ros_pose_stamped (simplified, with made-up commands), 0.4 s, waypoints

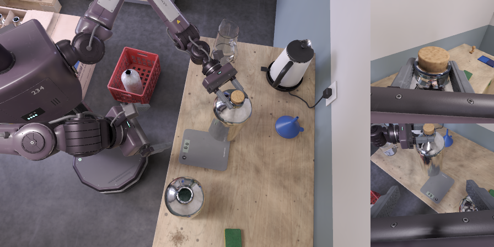R 452 257 1451, 5 70 -71, 100 -7 0, 110. L 470 548 1284, 98 3 -17, 3 -100 0, 54. Camera 691 188 2100, -29 20 -94, 57 82 0
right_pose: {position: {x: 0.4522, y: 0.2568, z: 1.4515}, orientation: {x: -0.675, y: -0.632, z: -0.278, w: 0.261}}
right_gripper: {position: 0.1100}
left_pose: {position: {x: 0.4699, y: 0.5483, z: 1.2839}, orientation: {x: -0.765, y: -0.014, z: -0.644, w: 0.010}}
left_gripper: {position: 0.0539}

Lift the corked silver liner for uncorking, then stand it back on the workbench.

right_pose: {position: {x: 0.4513, y: 0.2873, z: 1.4014}, orientation: {x: -0.675, y: -0.631, z: -0.278, w: 0.261}}
right_gripper: {position: 0.0800}
left_pose: {position: {x: 0.4613, y: 0.4037, z: 1.2858}, orientation: {x: -0.743, y: 0.148, z: -0.640, w: -0.129}}
left_gripper: {position: 0.0442}
